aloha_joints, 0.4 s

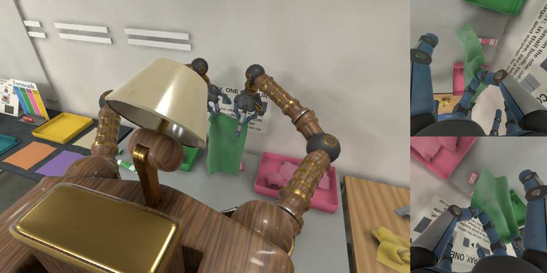R joints 26 99 -72 80 90 -96 -35, 810 -59 1236, 21 13 -97, -1 99 14, 1, tips 0 -12 179, 115 0 177, 3 9 178, -116 0 177. L joints 34 106 -80 82 103 -85 -73, 811 105 1238, 21 -20 -96, 56 83 -5, 1, tips 0 10 179, 115 0 177, -3 -11 179, -116 0 177. Torso joints 313. Base. Camera -249 -229 1908, 75 27 -60, 34 -94 -1
[0.592, 1.852, -1.404, 1.427, 1.791, -1.481, -1.275, 0.01, 0.000, 0.010, 0.179, 0.115, 0.000, 0.177, -0.003, -0.011, 0.179, -0.116, 0.000, 0.177, 0.452, 1.730, -1.255, 1.390, 1.575, -1.673, -0.605, 0.01, 0.000, -0.012, 0.179, 0.115, 0.000, 0.177, 0.003, 0.009, 0.178, -0.116, 0.000, 0.177, 0.313, 0.000, 0.000, 0.000]

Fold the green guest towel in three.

[0.616, 1.832, -1.413, 1.500, 1.774, -1.472, -1.213, 0.00, 0.000, -0.006, 0.169, 0.115, 0.000, 0.177, 0.000, 0.014, 0.163, -0.115, 0.000, 0.177, 0.484, 1.694, -1.260, 1.475, 1.563, -1.663, -0.550, 0.00, 0.000, 0.004, 0.169, 0.116, 0.000, 0.177, 0.000, -0.012, 0.164, -0.115, 0.000, 0.177, 0.313, 0.000, 0.000, 0.000]
